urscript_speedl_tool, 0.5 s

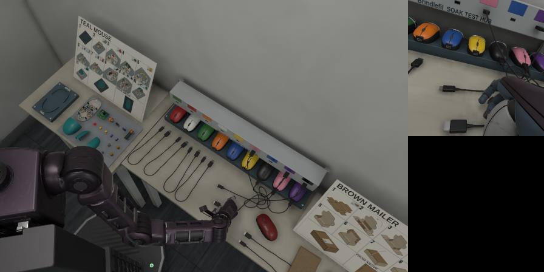R 94 1270 315, -24 91 33, 80 0 60, 36, tips 13 6 94, 12 73 95, 6 37 62, -8 34 55, -18 33 50. Base. Camera 1293, 2 90 43, 100 -2 0

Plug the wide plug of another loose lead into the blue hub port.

speedl(in_tool([-0.009, 0.005, -0.029, 0.21, -0.42, -0.66]), a=5)
rq_move(227)
set_thumb([0.003, 0.033, -0.005])
set_index([0.004, -0.030, -0.004])
set_middle([0.000, 0.000, 0.000])
set_ring([0.000, 0.000, 0.000])
set_little([0.000, 0.000, 0.000])
set_base([0.000, 0.000, 0.000])
